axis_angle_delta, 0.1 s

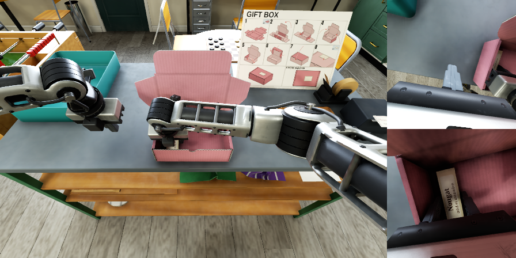R 453 70 859, 31 0 -95, 0 -100 1, 48. L 431 233 955, 26 0 -97, 0 -100 0, 0. Base. Head 0 52. Camera 115 0 1346, 62 0 -78, 0 -100 0

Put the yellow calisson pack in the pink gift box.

right position: -0.1 0.0 2.1; gripper: 5.4
left position: 0.0 0.0 0.0; rotation: 0.14 0.67 -0.73 0.1
base: 0.0 0.0 0.0
